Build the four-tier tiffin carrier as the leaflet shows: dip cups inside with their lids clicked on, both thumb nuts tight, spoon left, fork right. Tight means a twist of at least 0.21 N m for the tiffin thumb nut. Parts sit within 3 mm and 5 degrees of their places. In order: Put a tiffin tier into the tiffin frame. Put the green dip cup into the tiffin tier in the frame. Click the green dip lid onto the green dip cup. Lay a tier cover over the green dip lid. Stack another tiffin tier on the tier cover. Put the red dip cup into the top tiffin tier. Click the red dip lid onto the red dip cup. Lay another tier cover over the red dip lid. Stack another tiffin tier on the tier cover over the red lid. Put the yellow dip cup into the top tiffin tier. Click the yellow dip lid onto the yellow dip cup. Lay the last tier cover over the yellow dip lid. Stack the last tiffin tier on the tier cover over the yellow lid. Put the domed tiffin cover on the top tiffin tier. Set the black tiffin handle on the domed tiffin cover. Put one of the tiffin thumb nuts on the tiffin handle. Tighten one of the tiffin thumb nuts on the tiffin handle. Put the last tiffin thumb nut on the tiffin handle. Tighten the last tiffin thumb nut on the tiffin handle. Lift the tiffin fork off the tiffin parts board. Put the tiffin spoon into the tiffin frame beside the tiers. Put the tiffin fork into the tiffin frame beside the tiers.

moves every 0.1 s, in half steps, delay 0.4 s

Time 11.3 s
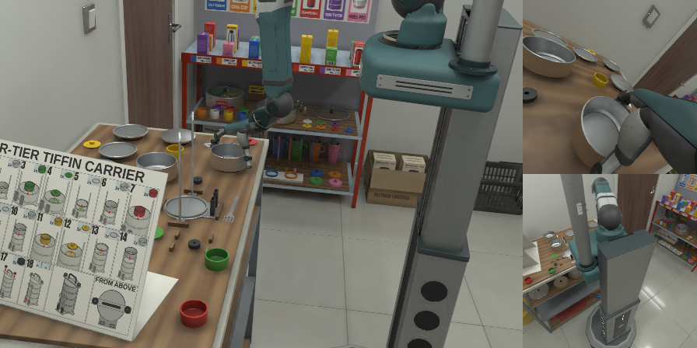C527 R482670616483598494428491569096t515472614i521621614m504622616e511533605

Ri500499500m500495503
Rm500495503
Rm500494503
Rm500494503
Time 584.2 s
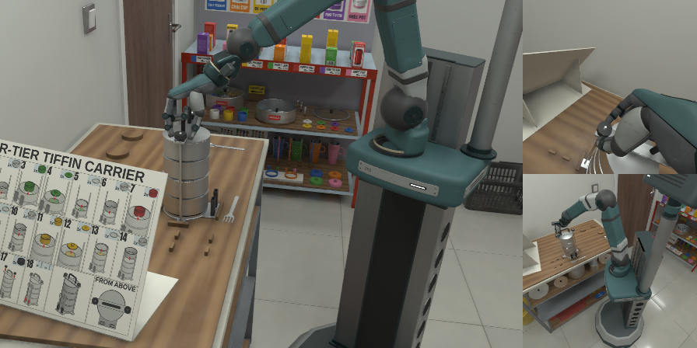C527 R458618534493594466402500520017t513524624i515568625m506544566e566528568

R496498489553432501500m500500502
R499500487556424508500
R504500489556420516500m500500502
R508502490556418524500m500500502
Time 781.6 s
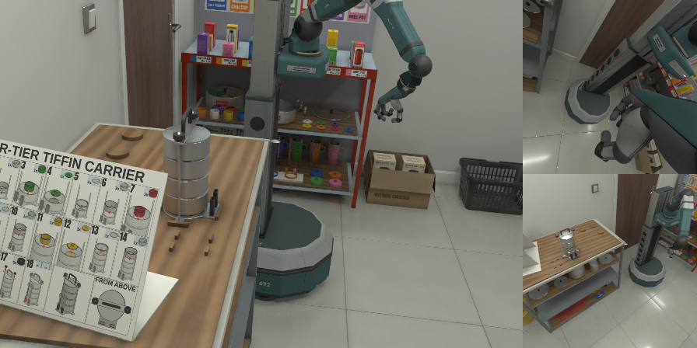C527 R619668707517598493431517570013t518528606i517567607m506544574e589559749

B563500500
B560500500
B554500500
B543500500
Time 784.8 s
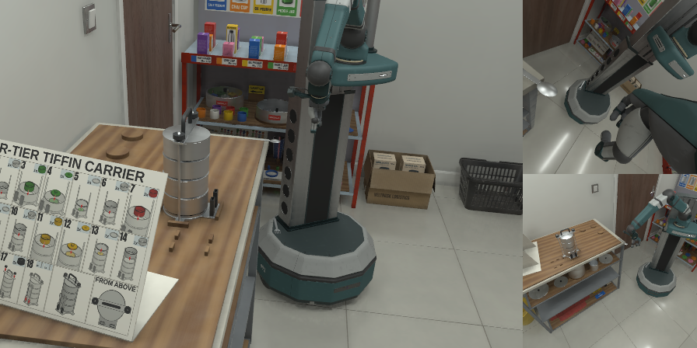C527 R543669673503598482522517596013t518527606i517567607m506544574e563559721

B500500474
B500500483
R504500499 B500500492
hold
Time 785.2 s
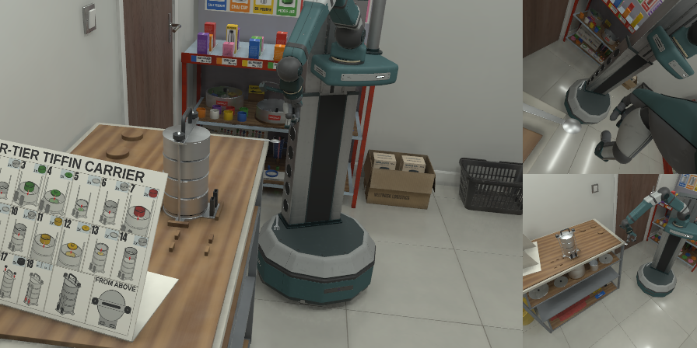C527 R528669678501598482534517593013t518527606i517567607m506544574e555559723

R502498498
hold
hold
hold
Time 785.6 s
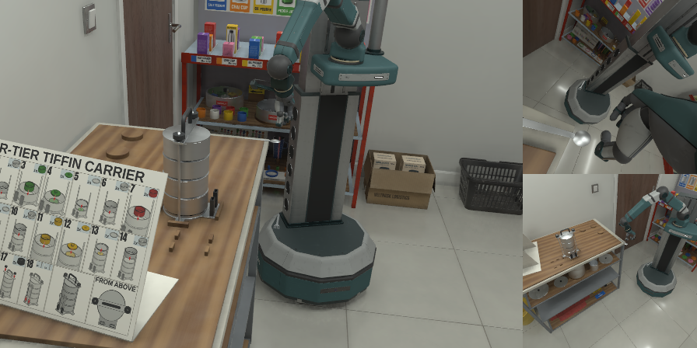C527 R523669680500598482538517591013t518527606i517567607m506544574e551559725

R500500500500500500500i500500501
Rt500495507i499506509m499500508
Rt501483516i500520517m498509529
Rt501472517i501532515m498535546
Rt498467510i504528508m498560541
Rt499477502i504515501m499554522
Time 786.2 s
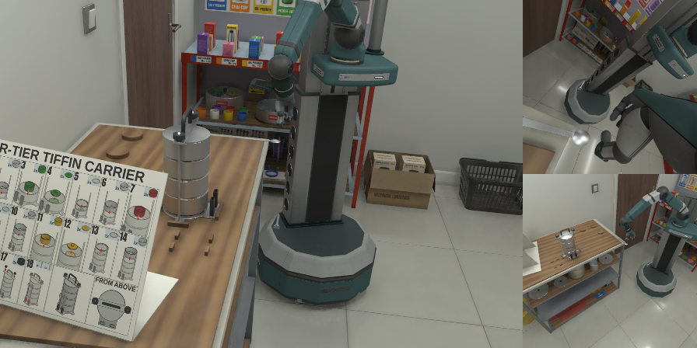C527 R524669680500598482538517591013t518527607i517568608m506544574e551559724

Rt497488499i503507499m501528504
Rt498494498m501512499
Rt498497499i501503499
hold
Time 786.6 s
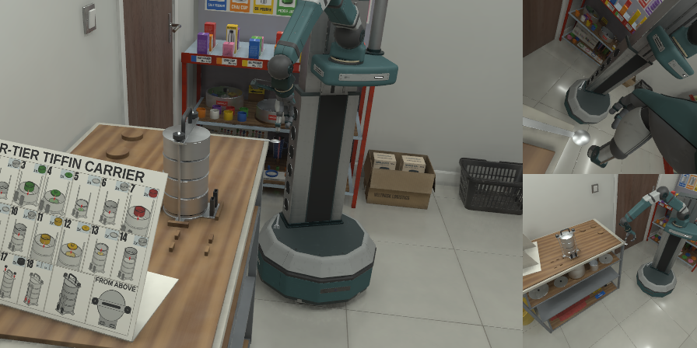C527 R524669680500598482538517591082t517496625i519601625m504586625e551559724

hold
R501500504491500504500t500515502i500491501m500489501
R502500509483500511500t500517501i500489500m500487500
R501500513477502513500t500515501i500489500m500488500
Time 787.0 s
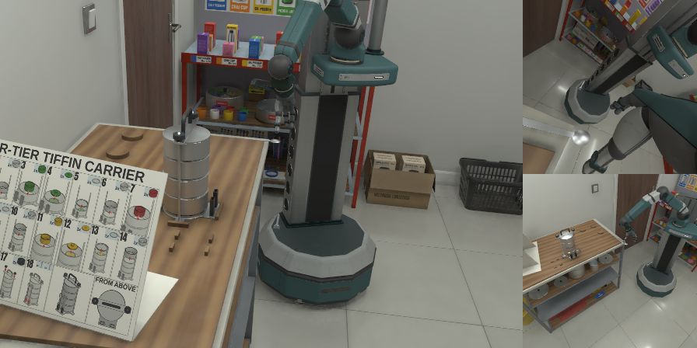C527 R524669680500598482538517591096t515488623i521605624m504605625e551559724

R501500513474502515500t500511500i500491499m500488500
R501502513472500515500t500513500i500489500m500488500
R503502513472500515500t500513500i500488500m500488500
R503502515474502517500t500511500i500488500m500488500
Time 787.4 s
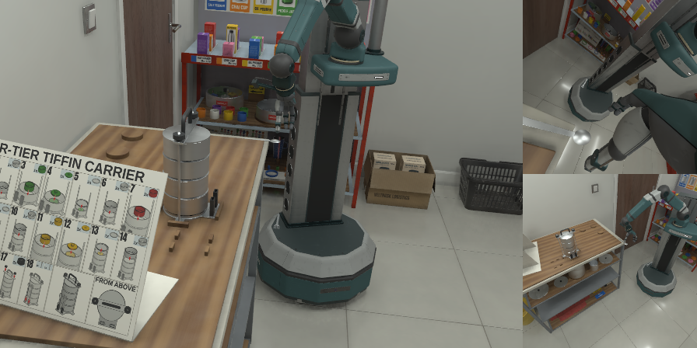C527 R524669681497597476537523590083t515499625i521596626m505598625e552556727

R501504513474502517500t500508500i500489500m499488500
R501506513474502517500t500501500i500498500m500499500
R502506511474500517500t500501500i500496500m500496500
R502506511474500517500i500498500m500499500
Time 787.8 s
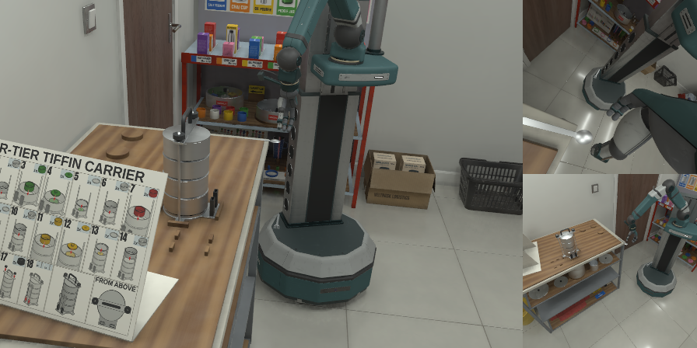C527 R524669683487590458534544583055t515514624i521583625m505584625e556547734

R502508511474500517500t500505499i500495499m500496499
R502508511474502517500t500501500i500499500m500499500
R502510511474502517500t500505499i500497499m500498499
R502510509474500517500t500501500i500500501m500500501
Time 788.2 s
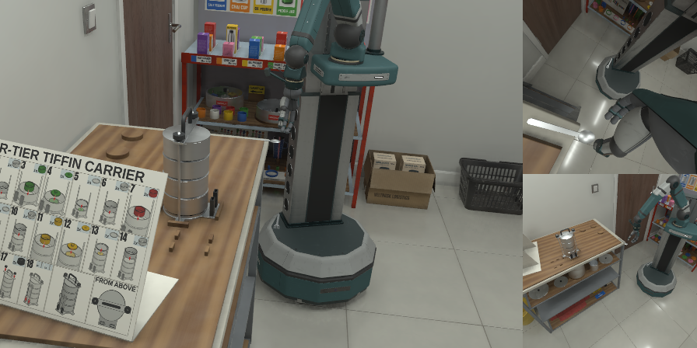C527 R523670685476576440528565571041t515519625i521574625m504575625e559541741

R502510509474500517500t500505500i500497500m500498500
R502510509472502516500t500499501i500501501m500499501
R500512508472502516500
R501512506474500517500t500497500i500502500
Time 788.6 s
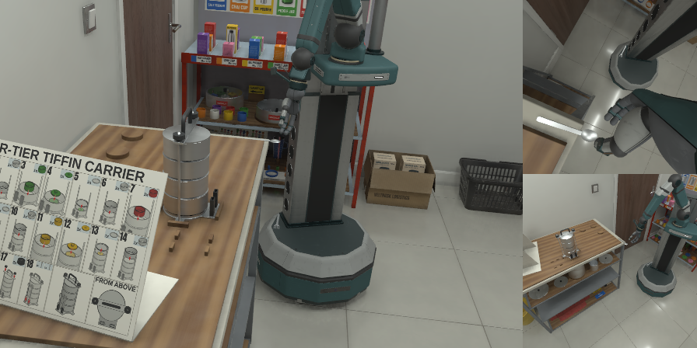C527 R523671686467560427520580557034t515523624i521571625m504573625e560539743

R501512504474500517500
R501514504474500517500
R501514504474500517500
R501514504472500516500
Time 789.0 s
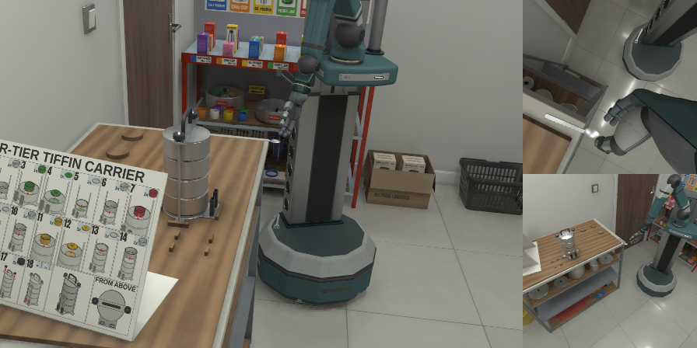C527 R523672687461543419511590542033t515523625i521571626m504572626e559541741

R501514504472500516500
R500514502476500515500
R500512502481500512500
R500506502488500508500
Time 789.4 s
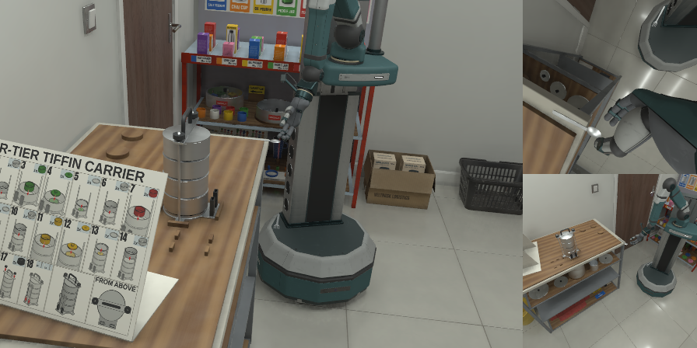C527 R523675688457520412499597523035t515522624i521572625m504571626e553550732

R502502500
hold
R500500500
hold
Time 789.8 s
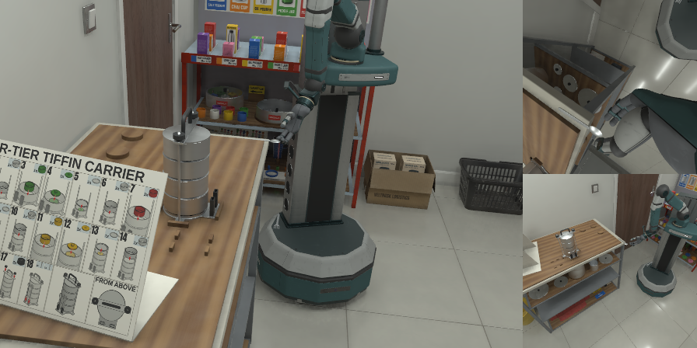C527 R523676688456503410490599508035t515522624i521572625m504571626e550558727

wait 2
R493508484t500502500i500499500m500498499
R486514468498500498500t501506499i500496499m500497499
R484514462t500502500i500499500m500499500
R485512466t500505500i500497500m500498500
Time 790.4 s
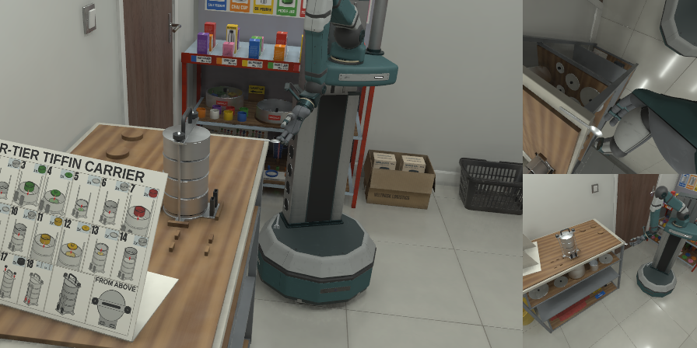C527 R523676688456501410489599506035t515522624i521572625m504571626e549560726

R485508472t500499500i500501500m499500500
R489504477t500504499i500497499m500498499
R491500478t500501500i500499500m500499500
R492498480t500505500i500497500m500498500
